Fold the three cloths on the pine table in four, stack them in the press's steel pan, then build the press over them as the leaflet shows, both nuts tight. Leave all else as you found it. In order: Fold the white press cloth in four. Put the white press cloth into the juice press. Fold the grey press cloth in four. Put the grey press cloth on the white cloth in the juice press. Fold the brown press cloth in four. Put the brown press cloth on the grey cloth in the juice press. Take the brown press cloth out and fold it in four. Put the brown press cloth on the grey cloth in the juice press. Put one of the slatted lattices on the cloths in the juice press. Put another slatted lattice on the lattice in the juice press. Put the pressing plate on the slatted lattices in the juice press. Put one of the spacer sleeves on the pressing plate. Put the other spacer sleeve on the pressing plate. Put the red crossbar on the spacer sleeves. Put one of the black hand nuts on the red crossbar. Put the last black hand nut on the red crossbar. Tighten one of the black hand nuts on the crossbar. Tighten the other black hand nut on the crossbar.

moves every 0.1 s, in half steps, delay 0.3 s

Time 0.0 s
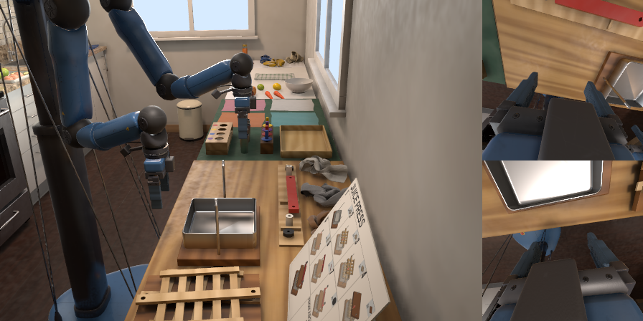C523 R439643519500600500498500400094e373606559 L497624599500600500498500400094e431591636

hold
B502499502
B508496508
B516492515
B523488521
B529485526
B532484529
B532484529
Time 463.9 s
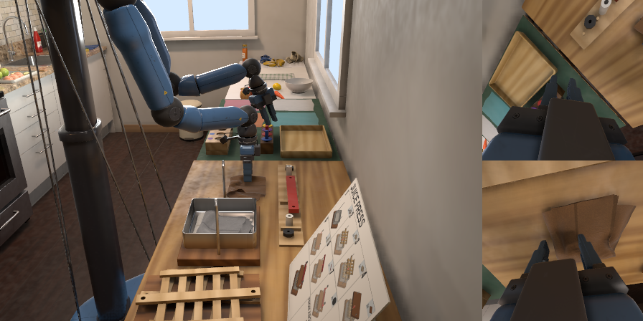C523 R501672609500600496496496400059e442591563 L526637663534594499417529452023e427593654

R499512501
R500506500501500499494
R499504496
R499504493500500500486
R499506490
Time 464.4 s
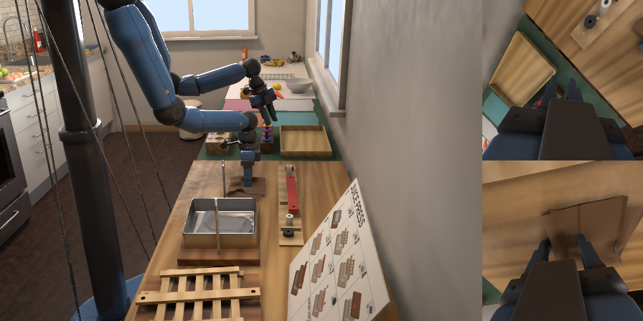C523 R501676609500600496496496400059e443591564 L526637664534594499417529452023e427593654

R500506492500500500492
R499506490
R499506493500500500492
R499506490499500501500
R499506490499500501492
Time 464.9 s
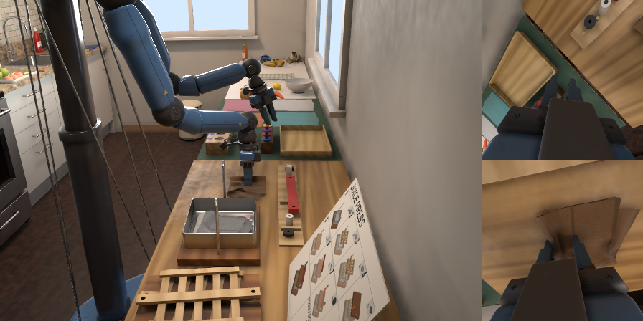C523 R501676607500600496496496400039e442591563 L526637663534594499417529452023e427593654

R497506489497500500500
R497506489497500500493
R497506489497500500500
R496506487496500501493
R496506487496500501500
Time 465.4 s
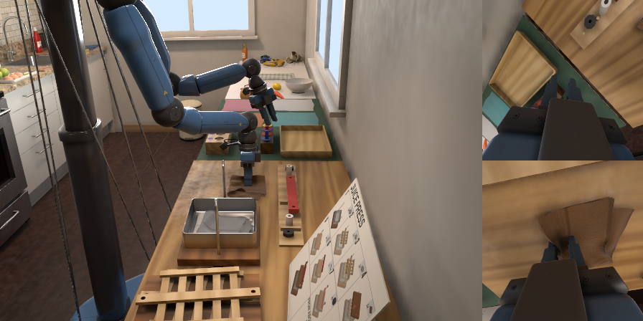C523 R501676606500600494496494400020e442592562 L526637664534594499417529452023e427593654

R497508489496500501493
R497506489493500501493
R496508490493500501500
hold
hold
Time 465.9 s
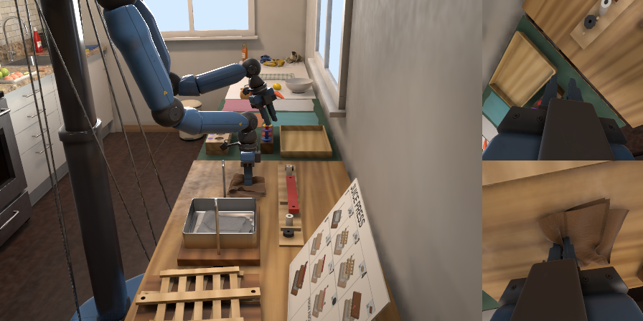C523 R501676604500600491496491401008e442592562 L526637664534594499417529452023e427593654

hold
R497506494499500501500
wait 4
R496502496
R496496496500500500500
R497488497503500500500
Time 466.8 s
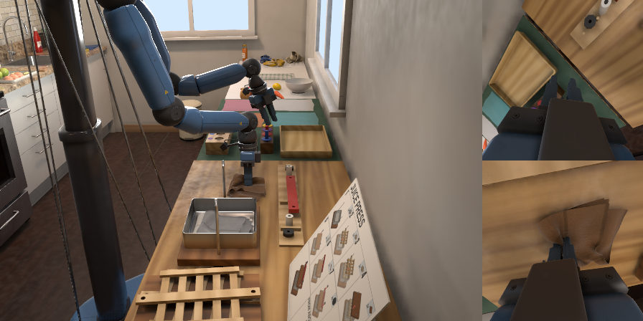C523 R501676603500599488496488401007e442591563 L526637664534594499417529452023e427593654

R499480499
R499476499503500500500
R499474499503500500500
R500474497503500500500
R501474496503500500500
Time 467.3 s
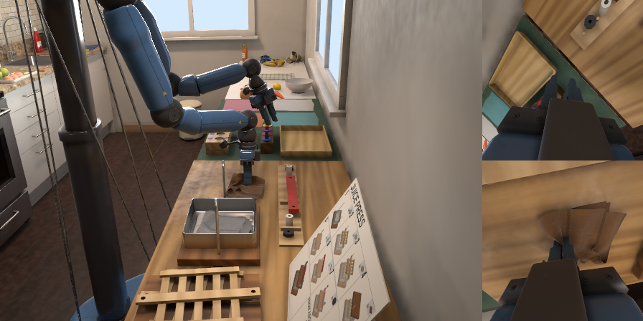C523 R501673603500599489496489401006e440592561 L526637663534594499417529452023e427593654

R502472493503500500500
R499472490503500500500
R497476489503500500500
R499480487503500500500
R500484489
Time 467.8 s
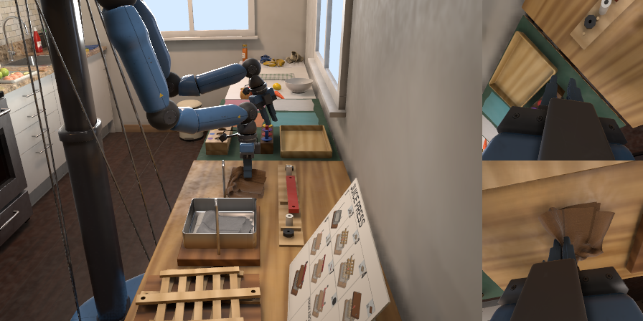C523 R501666602500600492496492400006e438593559 L526637664534594499417529452023e427593654

R500488492
hold
R499498499
hold
hold
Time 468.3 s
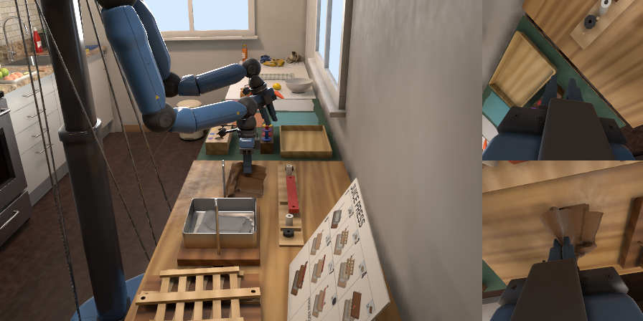C523 R501660599500600494496494400006e436594556 L526637663534594499417529452023e427593654

hold
hold
R500500500
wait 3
R499494496
R500488492503500500500
R500482489
R499478487503498500500
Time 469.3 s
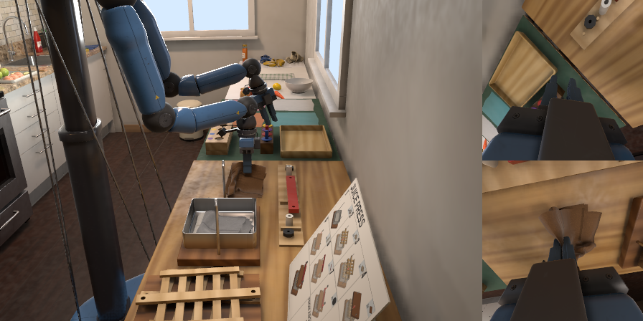C523 R500660598500600494496494400006e435594556 L526637664534594499417529452023e427593654

R500476486
R500474486503500500500
R500472486503500500500
R500472486501498499500
R500472486501494499500
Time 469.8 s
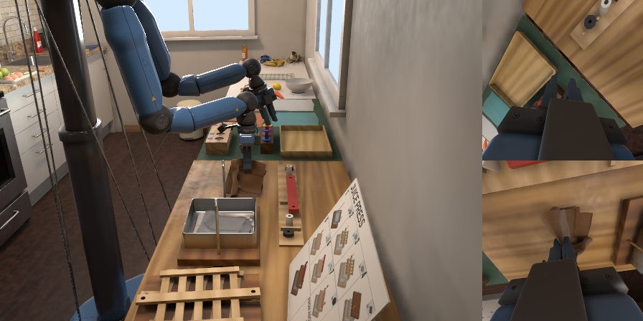C523 R500654595500600497497497400006e433595553 L526637663534594499417529452023e427593654

R502472484501490496500
R503472486500488494500
R503474489500488494500
R504474490500490494500
R503478492501492496500
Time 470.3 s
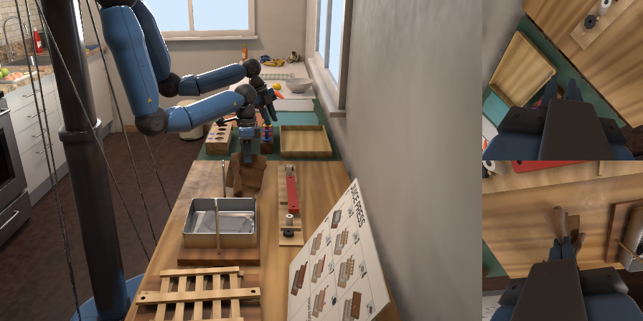C523 R501647591502600499502499400006e431595552 L526637664534594499417529452023e427593654

R502484493500494497500
R501488496499494499500
R501492499
hold
hold
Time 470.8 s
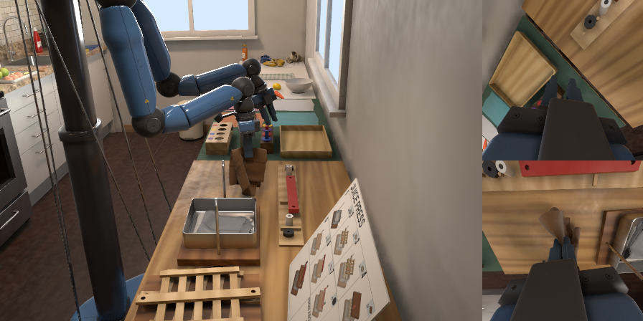C523 R502641589507600499511499401006e429595550 L526637664534594499417529452023e427593654

hold
hold
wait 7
R504492496500494497500
R509484492499486496500
R512478489497480494500
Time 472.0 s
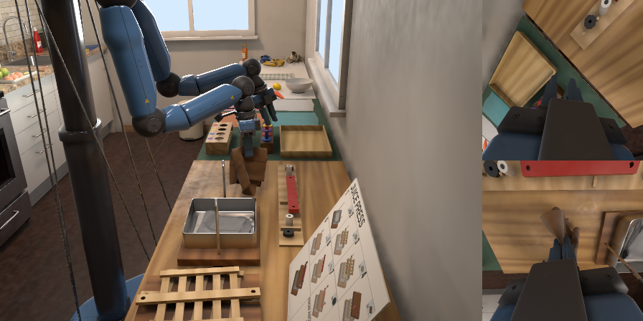C523 R502640589507600499511499401006e429595550 L526637664534594499417529452023e427593654

R516474485496474493500
R516472482496470493500
R517470481496468493500
R516472476496468493500
R515472475494468491500
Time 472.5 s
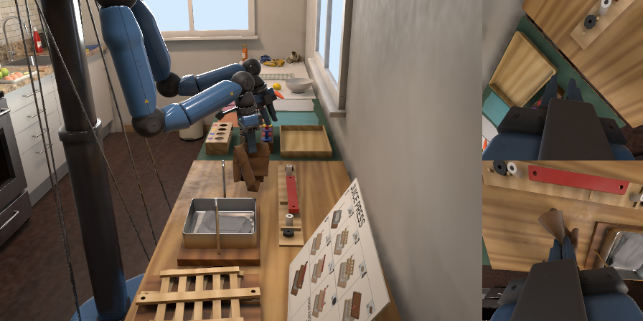C523 R506634585513599499532495405006e429595550 L526637664534594499417529452023e427593654

R512474475493468493500
R510476473494468494500
R510478470493468496500
R510478468492468494500
R511478465492468494500
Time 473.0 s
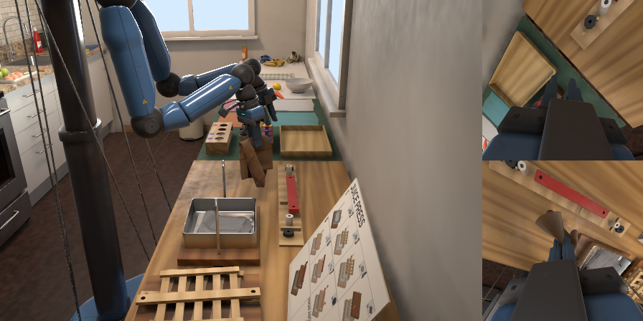C523 R509627579519598499556488418006e429595549 L526637664534594499417529452023e427593654

R509480461492470497500
R508482459492470497500
R506482458492468494500
R504486455492468494500
R504488455492468497500
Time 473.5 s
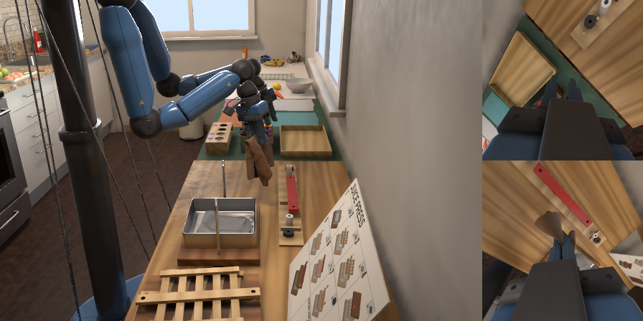C523 R512622569523597499578481440006e428596548 L526637664534594499417529452023e427593654

R502492453492470497500
R498494449493474496500
R493496443493478498500
R488496439493482498500
R487496438493482498500
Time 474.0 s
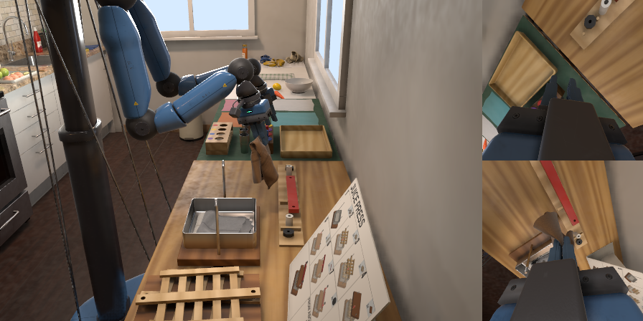C523 R513619556528596500591474467006e426596546 L526637664534594499417529452023e427593654

R484498435494482500500
R480500436494482500500
R480500439493482498500
R478500446494486500500
R477500453496490501500
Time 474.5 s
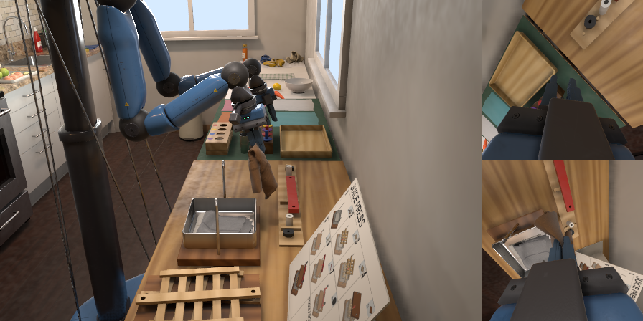C523 R510618539529596500595472486006e421596544 L526637663534594499417529452023e427593654

R474504459497494500500
R472508463499498501500
R471512467
R472512474
R478510483499500501500
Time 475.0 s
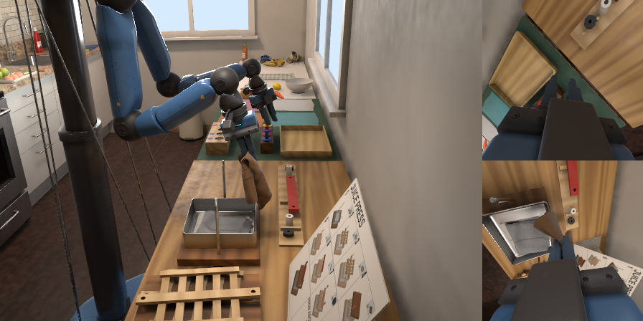C523 R502619524529596500596471497006e416596545 L526637663534594499417529452023e427593654

R485508490
R492504494
hold
hold
hold
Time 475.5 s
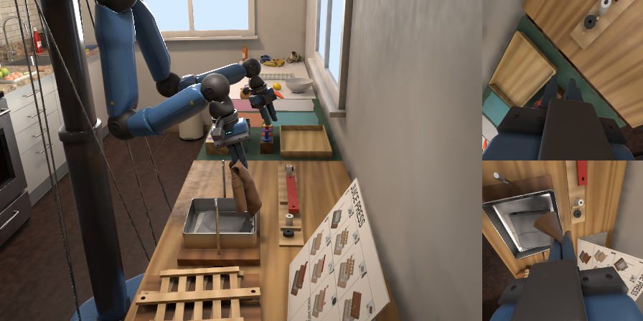C523 R497622520528596499596472498006e412596547 L526637664534594499417529452023e427593654

hold
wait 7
R496504501501500501500
R490510501501500504500
R486514503500500506500
R484518501500500508500
